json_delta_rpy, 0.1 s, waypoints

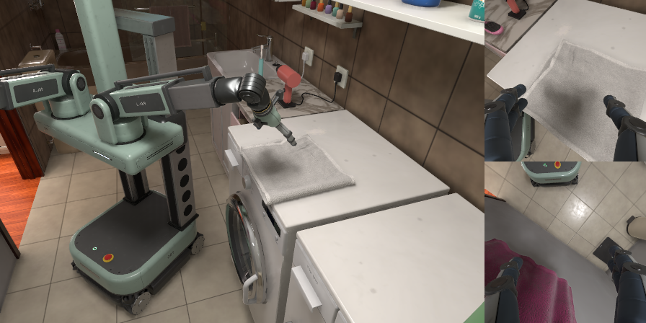R 664 85 927, 0 0 -100, 0 100 0, 126, tips 0 -75 146, 12 74 147, -12 74 147. L -118 708 990, -60 2 -80, 18 98 -11, 118, tips 0 68 146, 12 -67 147, -12 -67 147. Camera 695 1103 1497, -69 -44 -57, -54 84 1

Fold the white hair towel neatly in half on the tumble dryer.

{"right": {"position": {"x": 0.6, "y": -0.7, "z": -0.5}}, "left": {"position": {"x": -21.0, "y": 19.3, "z": -25.5}, "rotation": {"roll": 1.2, "pitch": 0.4, "yaw": -6.5}, "grip": 0.95, "thumb": {"thumb_x": 0.0, "thumb_y": 1.4, "thumb_z": -0.2}, "index": {"index_x": 0.0, "index_y": -1.2, "index_z": -0.3}, "middle": {"middle_x": 0.0, "middle_y": -1.2, "middle_z": -0.3}}}
